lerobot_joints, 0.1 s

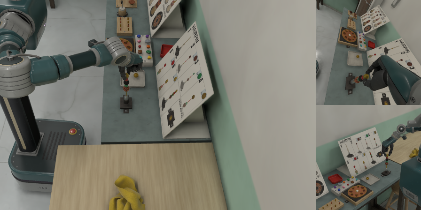R joints 133 62 -132 113 -55 47 148, 475 -160 175, 0 0 -100, 42 91 0, 7, tips 14 30 125, 15 60 126, 7 44 74, -10 40 66, -21 39 60. Torso joints 659. Base. Camera 560 -1099 1069, 4 66 -75, 100 4 8
{"j1.pos": 133.1, "j2.pos": 61.6, "j3.pos": -132.2, "j4.pos": 112.6, "j5.pos": -54.6, "j6.pos": 47.2, "j7.pos": 148.4, "grip.pos": 7, "thumb_x.pos": 14.4, "thumb_y.pos": 30.3, "thumb_z.pos": 125.0, "index_x.pos": 15.4, "index_y.pos": 60.1, "index_z.pos": 126.2, "middle_x.pos": 6.6, "middle_y.pos": 43.8, "middle_z.pos": 73.8, "ring_x.pos": -9.8, "ring_y.pos": 39.9, "ring_z.pos": 65.7, "little_x.pos": -21.4, "little_y.pos": 38.8, "little_z.pos": 59.7, "t1.pos": 659.1, "forward.pos": 0.0, "left.pos": 0.0, "turn_left.pos": 0.0}

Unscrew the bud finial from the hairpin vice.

{"j1.pos": 132.5, "j2.pos": 61.7, "j3.pos": -131.6, "j4.pos": 112.4, "j5.pos": -54.4, "j6.pos": 47.6, "j7.pos": 147.3, "grip.pos": 0, "thumb_x.pos": 16.8, "thumb_y.pos": 47.5, "thumb_z.pos": 118.9, "index_x.pos": 18.0, "index_y.pos": 44.0, "index_z.pos": 119.7, "middle_x.pos": 6.6, "middle_y.pos": 43.8, "middle_z.pos": 70.8, "ring_x.pos": -9.8, "ring_y.pos": 39.9, "ring_z.pos": 62.7, "little_x.pos": -20.4, "little_y.pos": 38.8, "little_z.pos": 56.8, "t1.pos": 659.3, "forward.pos": 0.0, "left.pos": 0.0, "turn_left.pos": 0.0}
